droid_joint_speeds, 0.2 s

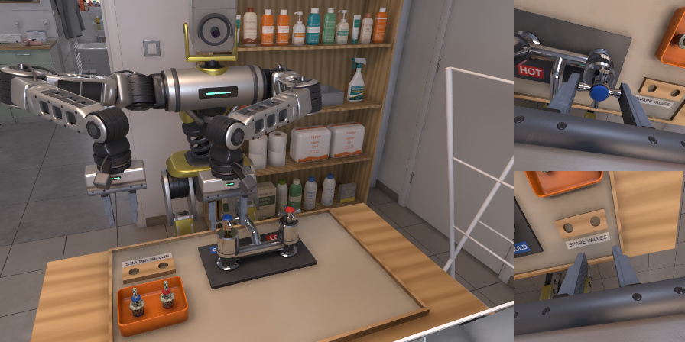R joints 117 61 -117 105 -78 84 -138, 427 -301 995, 0 0 -100, -1 -100 0, 36. L joints 97 -8 -98 55 -79 86 -118, 489 -87 977, 0 0 -100, -2 -100 0, 55. Torso joints 413. Base. Camera 1138 -274 1437, -84 33 -44, 35 94 2

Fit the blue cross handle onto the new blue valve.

[0.00, 0.00, 0.00, 0.00, 0.00, 0.00, 0.00, 0.67, -0.06, 0.01, -0.04, 0.03, -0.04, -0.07, 0.02, 0.59, 0.000, 0.000, 0.000, 0.00]
